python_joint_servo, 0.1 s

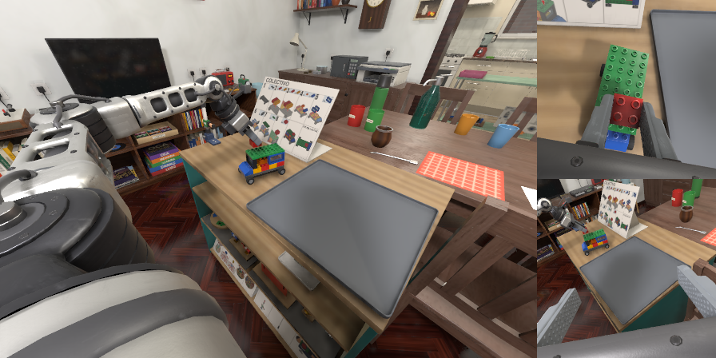R joints 66 67 -16 135 -73 66 13, 340 -134 381, 51 77 -38, 85 -53 4, 110. L joints 94 87 -89 81 -76 60 -25, 491 531 150, 58 -17 -80, -27 -96 0, 30. Torso joints 319. Base. Head 46 36. Camera 101 63 428, 56 58 -59, 72 -70 0
right.servo_j([1.159, 1.171, -0.281, 2.360, -1.279, 1.153, 0.226])
right.gripper.move(0.110)
left.servo_j([1.635, 1.514, -1.558, 1.419, -1.323, 1.050, -0.430])
left.gripper.move(0.030)
torso.move(0.319)
base.move(0.000, 0.000, 0.000)
head.move(0.802, 0.629)

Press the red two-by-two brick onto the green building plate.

left.servo_j([1.607, 1.522, -1.570, 1.399, -1.293, 1.023, -0.483])
left.gripper.move(0.020)
